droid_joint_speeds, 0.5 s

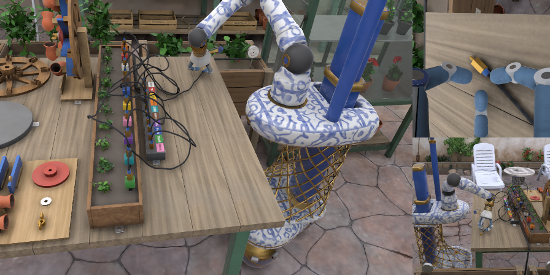R joints 80 56 66 120 -89 85 -30, 335 -322 28, -26 -52 -81, 36 73 -59, 26, tips 0 -21 132, 18 11 133, -19 11 132. Torso joints 492. Base. Camera 702 1088 805, -22 -74 -63, -97 22 9

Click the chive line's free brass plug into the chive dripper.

[0.03, 0.07, -0.11, -0.04, -0.08, -0.07, -0.01, 0.82, 0.000, 0.000, 0.000, 0.000, 0.000, 0.000, 0.000, 0.000, 0.000, 0.000, 0.000, 0.000, 0.000]
